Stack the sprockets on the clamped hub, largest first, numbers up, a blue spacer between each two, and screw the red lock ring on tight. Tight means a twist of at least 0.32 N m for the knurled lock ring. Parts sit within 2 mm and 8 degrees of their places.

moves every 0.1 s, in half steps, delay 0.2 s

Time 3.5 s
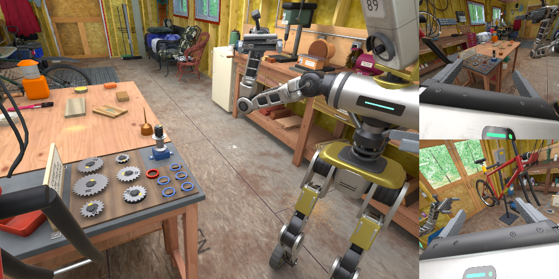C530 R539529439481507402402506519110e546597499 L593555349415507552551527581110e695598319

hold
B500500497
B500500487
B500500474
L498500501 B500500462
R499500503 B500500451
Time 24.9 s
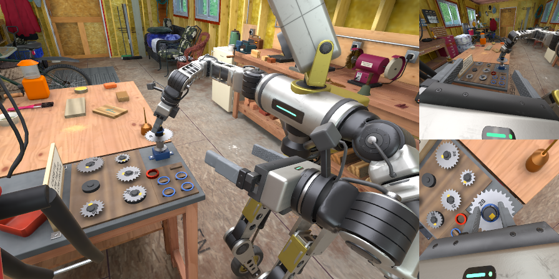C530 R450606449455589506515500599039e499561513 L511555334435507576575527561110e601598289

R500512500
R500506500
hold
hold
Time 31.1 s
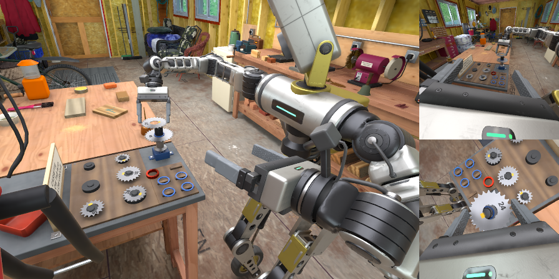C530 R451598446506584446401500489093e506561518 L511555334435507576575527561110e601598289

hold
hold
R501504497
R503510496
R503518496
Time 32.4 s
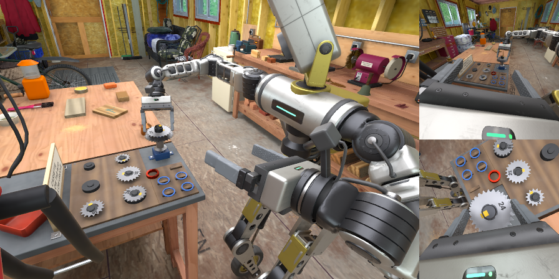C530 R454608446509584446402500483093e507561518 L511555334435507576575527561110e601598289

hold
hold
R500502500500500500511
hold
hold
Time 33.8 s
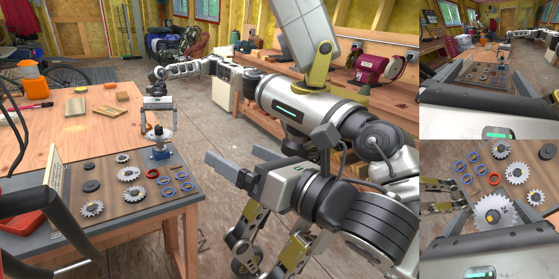C530 R456606442505584446400500492104e508561519 L511555334435507576575527561110e601598289

R538508437503564498500
R537514438503562496460
R529522441503564496460
R522530442503564498460e415506442 Le498500501
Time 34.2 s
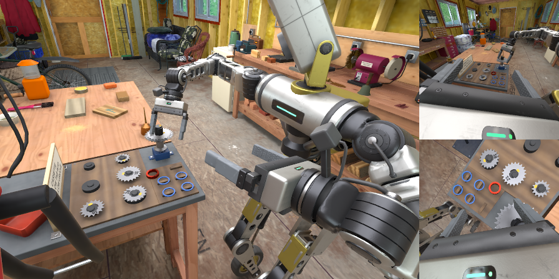C530 R464605429482586453407500536104e508560519 L511555334435507576575527561110e601598289

R520542445503566498500e402508419
R517552449503570496500e399522396
R522562458500570496500
R526562476501566497460
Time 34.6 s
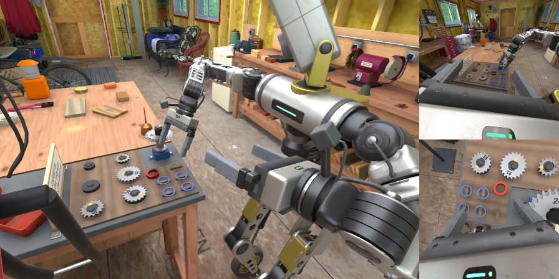C530 R469611417464588468432499574104e491562507 L511555334435507576575527561110e601598289

R526554493501554497487
R513538499499538498500
R503524501499522498500
R500510500
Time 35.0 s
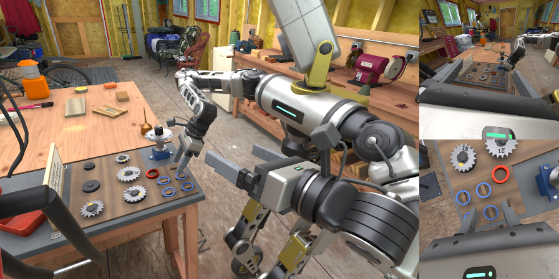C530 R475624411456589487472500596052e477571487 L511555334435507576575527561110e601598289

R502502499500502500500
hold
hold
R499510503
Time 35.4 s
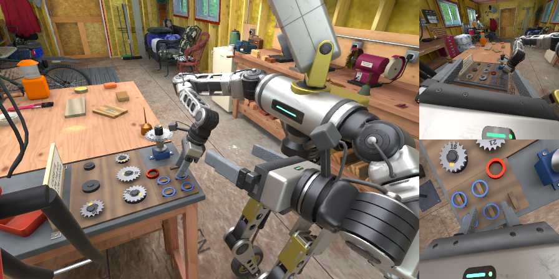C530 R475627411455589491482501598052e475573484 L511555334435507576575527561110e601598289

R499518503502500499500
R499522503
R500522500
R500516500
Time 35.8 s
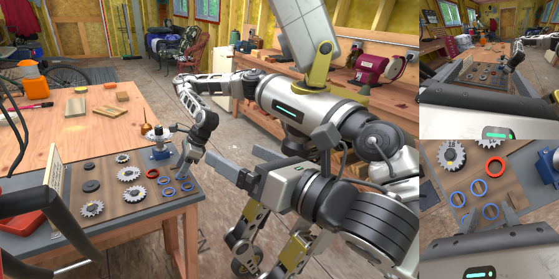C530 R475629411455589492482500598052e476574484 L511555334435507576575527561110e601598289

R499508498
R500504500
R500502500500500500484
hold
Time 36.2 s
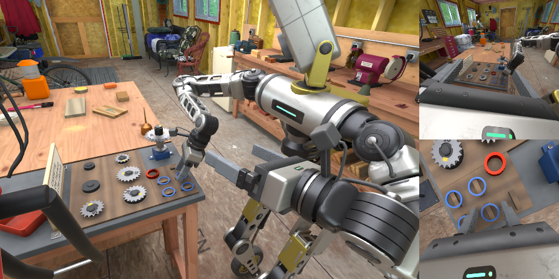C530 R475632411455589492482500598052e476576483 L511555334435507576575527561110e601598289

hold
hold
R500498500500500500496
R500488500
R499472503
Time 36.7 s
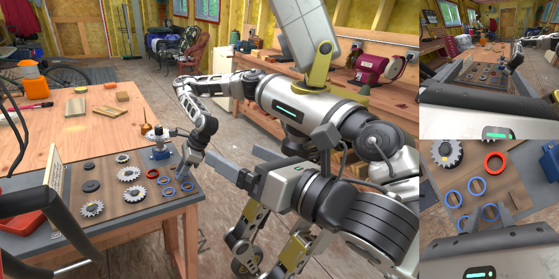C530 R475633411455589492482500598039e476576483 L511555334435507576575527561110e601598289

R494450510500502500500
R487430518500504500500
R477414536500506500500e516448546
R465408552500508500500e531444563
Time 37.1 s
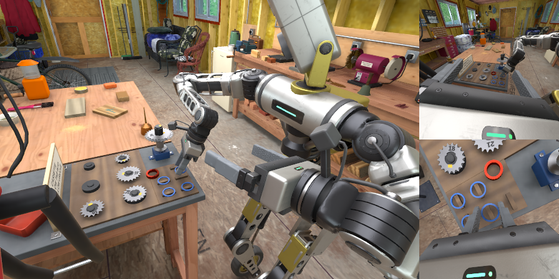C530 R474625413455589492483500599039e476573485 L511555334435507576575527561110e601598289

R456412566500508500500
R451422576502508499500
R442438585502508499500
R440454589500508500500
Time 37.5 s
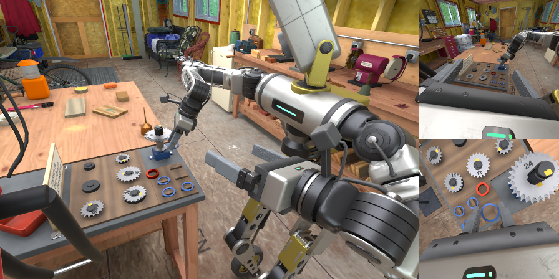C530 R468608422455589494488500599039e482563497 L511555334435507576575527561110e601598289

R444478584500506500500
R451494573500506500500
R466504551
R480506530501502502500
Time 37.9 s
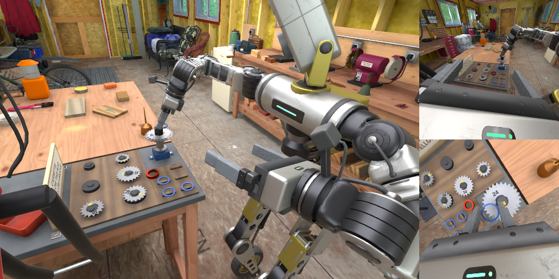C530 R454598443456590497493500600039e497560512 L511555334435507576575527561110e601598290

R491506512
R496502505
hold
hold
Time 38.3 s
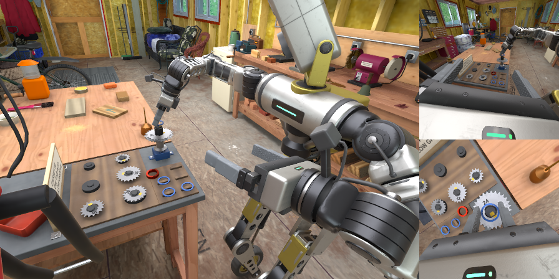C530 R450599448455589498495500600039e502560516 L511555334435507576575527561110e601598289

R501504497
R501510497
R501516497
R500520500
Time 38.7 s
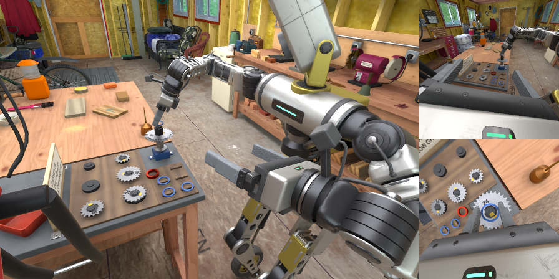C530 R450599448455589498495500600039e502560516 L511555334435507576575527561110e601598289

R500524500
R500526500
R500528500
R500530500
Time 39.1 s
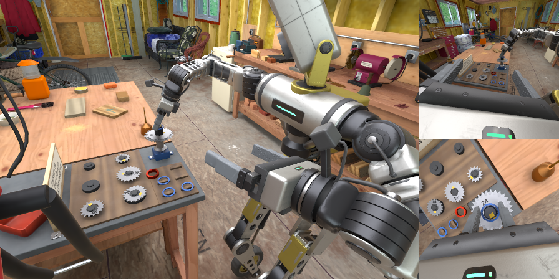C530 R450604448455589498495500600039e503560516 L511555334435507576575527561110e601598289

R500524500
R500516500
R500508500
hold
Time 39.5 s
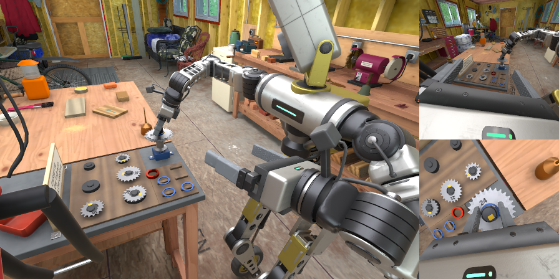C530 R450609448455589498495500600039e503561516 L511555334435507576575527561110e601598289

hold
hold
hold
R503502501
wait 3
